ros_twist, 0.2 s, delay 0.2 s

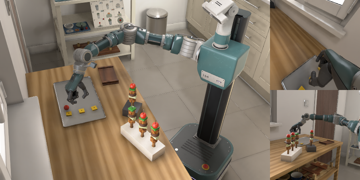R 650 -412 858, -1 32 -95, 100 -8 -4, 21, tips 16 22 107, 17 72 108, 6 44 74, -10 40 66, -21 39 59. Base. Camera 1335 469 1820, -61 -48 -63, -63 78 2

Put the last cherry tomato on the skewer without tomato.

twist: {linear: {x: 0.020, y: -0.145, z: -0.101}, angular: {x: 0.02, y: -0.04, z: -0.13}}
gripper: {position: 0.021}
thumb: {thumb_x: 0.000, thumb_y: 0.000, thumb_z: 0.000}
index: {index_x: 0.000, index_y: 0.000, index_z: 0.000}
middle: {middle_x: 0.000, middle_y: 0.000, middle_z: 0.000}
ring: {ring_x: 0.000, ring_y: 0.000, ring_z: 0.000}
little: {little_x: 0.000, little_y: 0.000, little_z: 0.000}
cmd_vel: {linear: {x: 0.000, y: 0.000}, angular: {z: 0.00}}
